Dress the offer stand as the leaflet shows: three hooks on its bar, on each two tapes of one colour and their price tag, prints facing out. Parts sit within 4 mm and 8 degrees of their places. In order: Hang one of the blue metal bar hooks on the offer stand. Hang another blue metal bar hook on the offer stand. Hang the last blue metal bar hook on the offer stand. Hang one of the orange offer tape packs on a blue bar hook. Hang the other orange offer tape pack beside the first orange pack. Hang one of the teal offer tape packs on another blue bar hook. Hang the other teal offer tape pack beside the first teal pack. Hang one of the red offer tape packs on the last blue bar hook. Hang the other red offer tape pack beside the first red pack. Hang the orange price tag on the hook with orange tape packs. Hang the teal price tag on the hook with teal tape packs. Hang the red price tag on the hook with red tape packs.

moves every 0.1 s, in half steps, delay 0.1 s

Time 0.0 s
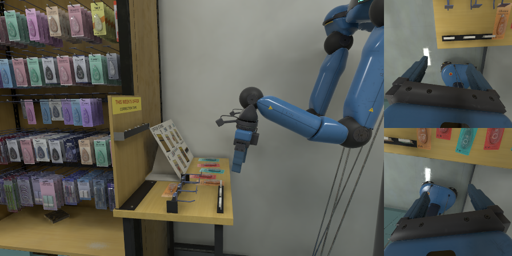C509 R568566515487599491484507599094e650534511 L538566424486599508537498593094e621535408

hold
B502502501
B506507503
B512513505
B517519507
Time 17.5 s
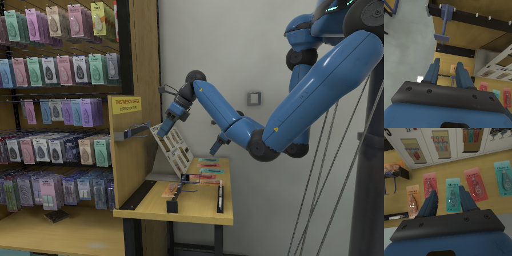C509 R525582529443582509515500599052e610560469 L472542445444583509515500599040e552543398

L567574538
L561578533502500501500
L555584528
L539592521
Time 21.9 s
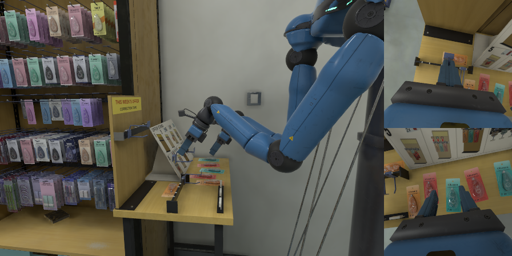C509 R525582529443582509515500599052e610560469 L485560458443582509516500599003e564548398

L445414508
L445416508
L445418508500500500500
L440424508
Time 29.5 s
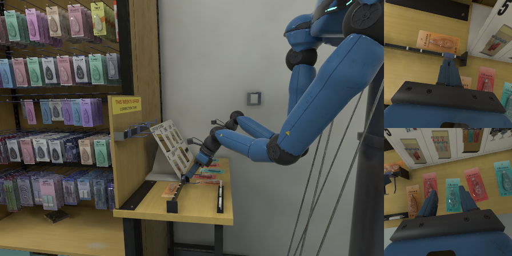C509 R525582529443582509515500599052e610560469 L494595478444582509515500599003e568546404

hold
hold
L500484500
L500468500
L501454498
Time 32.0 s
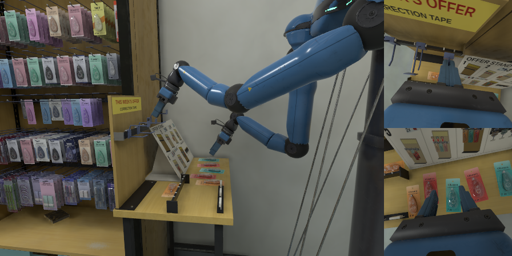C509 R525582529443582509515500599052e610560468 L457526484446584508515500599003e538508424

hold
hold
L500498500
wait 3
L489500501
L478500503
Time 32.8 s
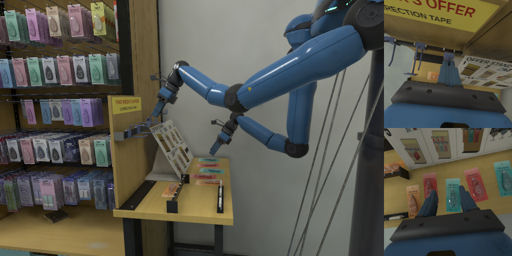C509 R525582529443582509515500599052e610560469 L457526484446583508515500599003e538508424

L475502503
L479506504502500501500
L487514500
L496518499
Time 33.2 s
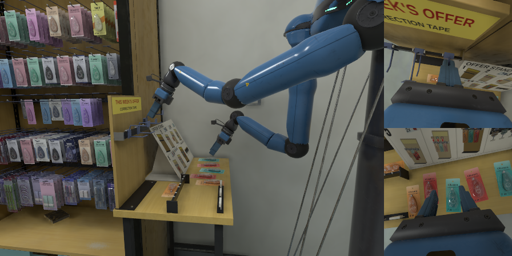C509 R525582529443582509515500599052e610560469 L452527485446583509515500599003e536504424

L500520500
L502520501
L500516500
L500512500
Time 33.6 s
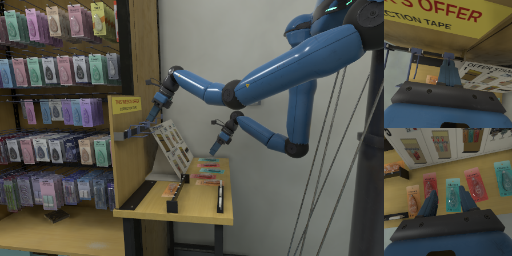C509 R525582529443582509515500599052e610560469 L452531485445583509515499599003e536505423

L500506500
L501502498
L501500498
hold
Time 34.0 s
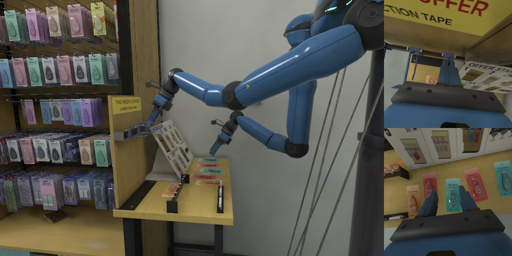C509 R525582529443582509515500599052e610560469 L451533485445583509515500599003e536506423

hold
L500498500500500500537
hold
hold
hold
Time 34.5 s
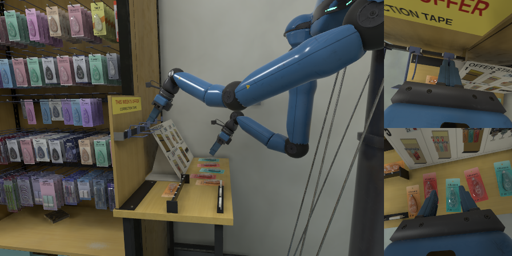C509 R525582529443582509515500599052e610560469 L451533485445583509515500599004e536506423

hold
hold
hold
hold
L517498498
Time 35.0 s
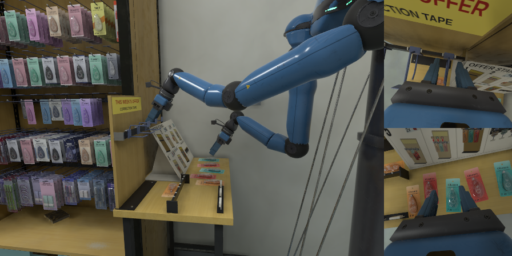C509 R525582529443582509515500599052e610560469 L451533485445583509515500599040e536506423

L535498494
L560498486
R502498497500502500500 L577498477500498500500
R502498484502504501500 L578506457500496500500
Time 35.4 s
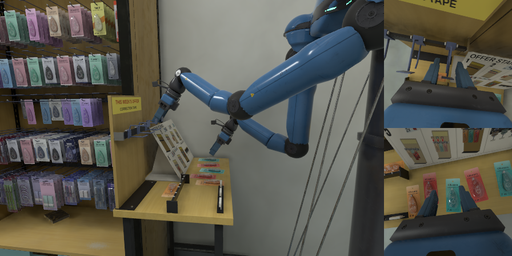C509 R525582529443582509515500599052e610560469 L459533483445583509515499599040e540513422

R499498466503506502500 L568516434498494499500
R497500439 L553526414497492500500
R499506415502500501500 L539530406499490502500
R500512403 L536532403498490499500
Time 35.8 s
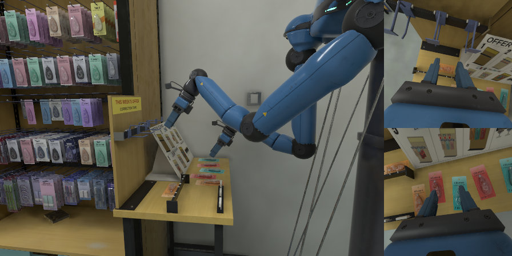C509 R525582521443581511519499598052e615560464 L474536470444583507512500599040e550530414

R500518403499496502500 L536530406498490499500
R500528406497492500500 L535530408500490500500
R501536412497492498500 L536532409499490502500
R501540434498494496500 L535532408497490500500
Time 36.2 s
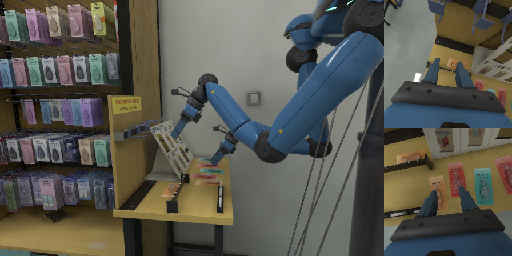C509 R525586500442581510516499599052e628558459 L481543449444583503505499600040e557543401

R501538457499496494500 L533532406498492499500
R500528477498498496500 L535532408498492499500
R500518490 L535534408500490500500
R500510497498500499500 L534536409500492500500
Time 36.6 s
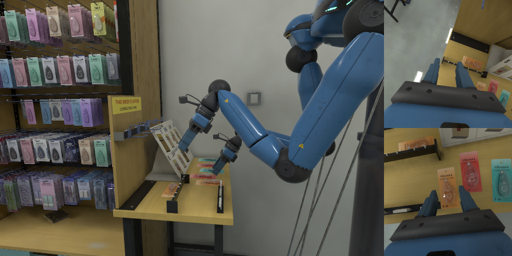C509 R525595489445583507513500599052e632557461 L490550426443582499498500600040e567553387

L534540412497492500500
R500502500 L533544414
L531548415500494500500
L529554418
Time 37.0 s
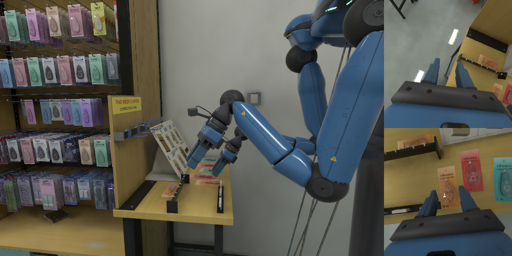C509 R525596489446584507513500599052e632557462 L497560407443582496493500600040e580559372

L526558421
L525562426
L525562433
L521552445
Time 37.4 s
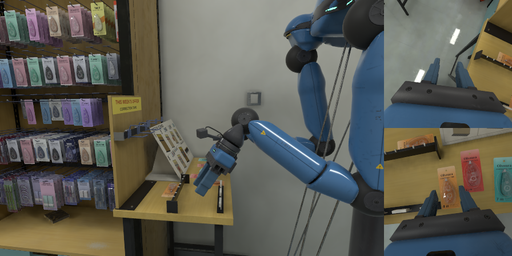C509 R525596489446584507513500599052e632557462 L503573389443582495491500600040e597560360

L515540458
L508526473
L504514485
L503506492
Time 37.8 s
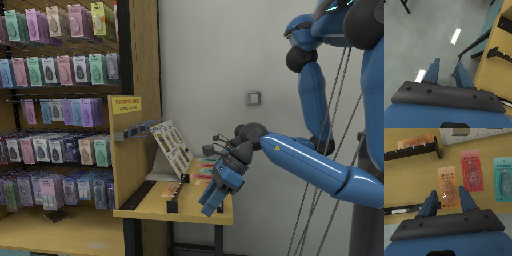C509 R525596489446584507513500599052e632557462 L506581381443582495491500600040e608559356

L501502496
hold
L500500500
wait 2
R492512501501496498492
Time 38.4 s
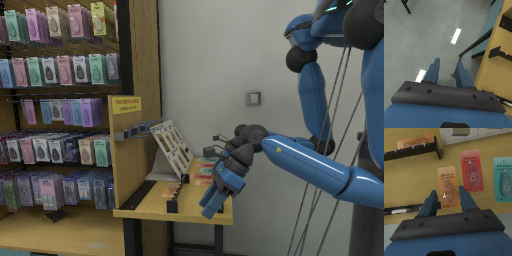C509 R525596489446584507513500599052e632557462 L506582381443582495491500600040e610559355

R483524499500494497500
R487532497
R496538499
R502530501
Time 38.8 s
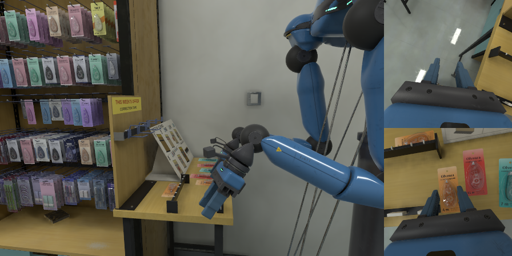C509 R522601489447584505510500599044e630558462 L506582381443582495491500600040e610559355

R503518500
R501510498
R500506500
hold
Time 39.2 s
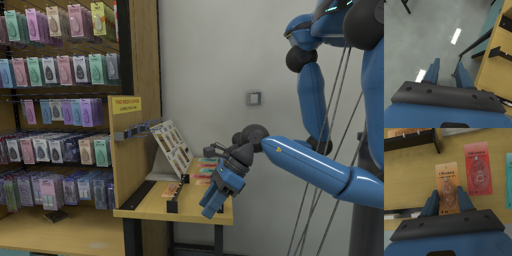C509 R522606489446584505510500599044e630558462 L506582381443582495491500600040e610559355

hold
R500500500500500500460
R500498500500500500460
R500498500500500500460
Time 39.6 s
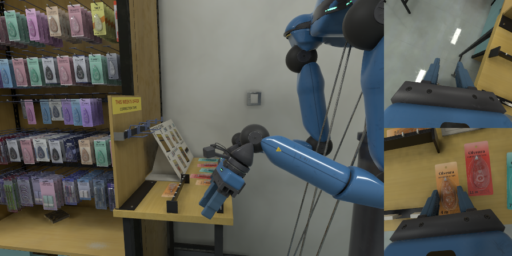C509 R522606489446584505510500599044e630558462 L506582381443582495491500600040e610559355

R500500500500500500460
hold
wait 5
R500484500
R500466500
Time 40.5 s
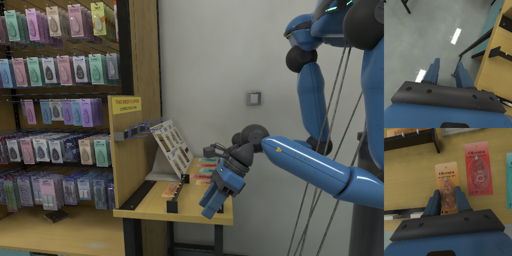C509 R522606489446584506510500599036e630558462 L506582381443582495491500600040e610559355

R500450500
R497440500502500501500
R492440501501498506500
R480444499500498510500
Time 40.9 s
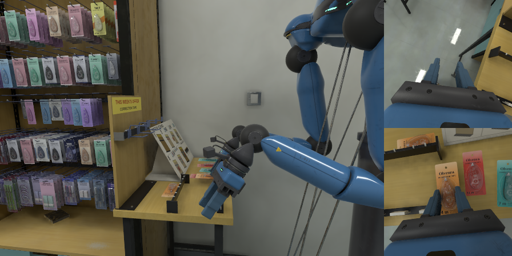C509 R522596489446584506510500599036e629558463 L506582381443582495491500600040e610559355

R462446496502494520500
R449450490503490528500
R444452484505488532500
R447454476504486534500
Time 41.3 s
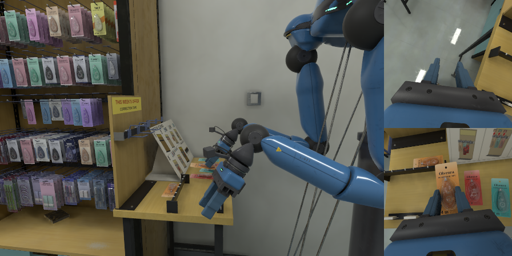C509 R515584488435576504506499600036e627559463 L506582381443582495491500600040e610559355

R452458470502484532500
R456462465502484532500
R458464459502486532500
R461468456502486532500
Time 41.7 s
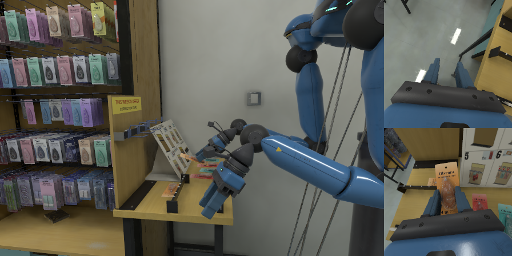C509 R503575482418557498495496600036e627559464 L506582381443582495491500600040e610559355

R462470455501488534500
R465470454500488536500
R467470451500490536500
R467472451498492534500
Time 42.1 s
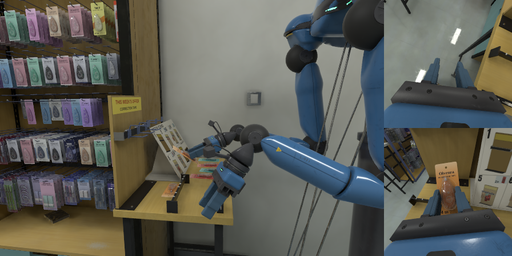C509 R495568472407535490487492599036e628559466 L506582381443582495491500600040e610559355

R467474448498494534500
R467474446497496536500
R466476443496500535500
R466476440496502535500
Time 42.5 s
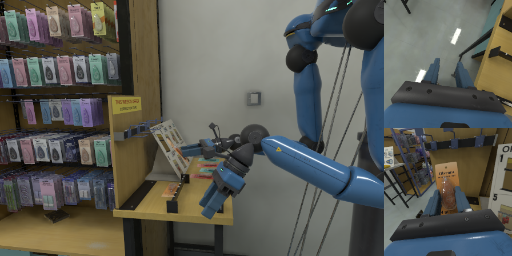C509 R487562461401509486485489598036e625559468 L506582381443582495491500600040e610559355

R469478442495504529500
R470482451494508523500
R466482453495512522500
R458484449494518523500
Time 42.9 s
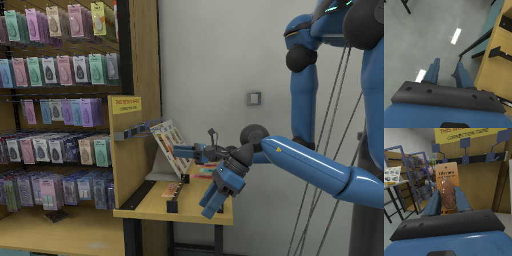C509 R480557449402486490491490599036e616560470 L506582381443582495491500600040e610559355

R453488453494522521500
R458494469496520512500
R470496486498516506500
R482498496498512503500
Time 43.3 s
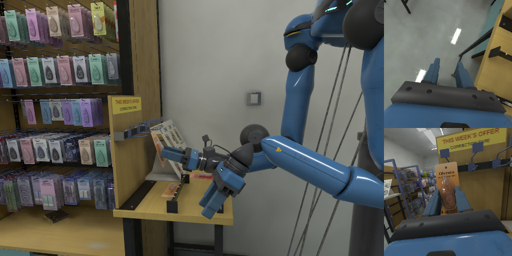C509 R470555439404472505507494600036e600560465 L506582380443582495491500600040e610559355

R492498501
R496498502500502500500
R499500502500502500500
hold
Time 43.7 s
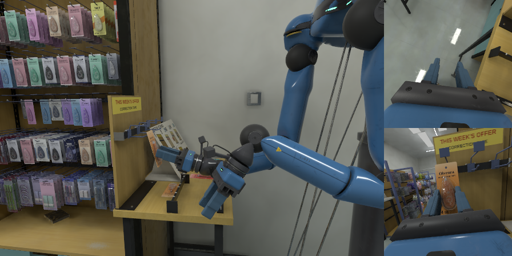C509 R467555439405470511513495599036e596559463 L506582381443582495491500600040e610559355

hold
hold
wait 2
R494502501
R489504501
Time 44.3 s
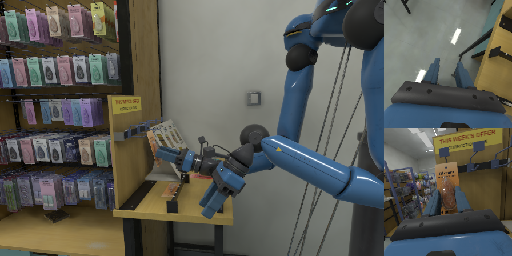C509 R467555439405470512514495599036e596559463 L506582381443582495491500600040e610559355

R488504503500500503500
R489504501
R489504501
R490504503
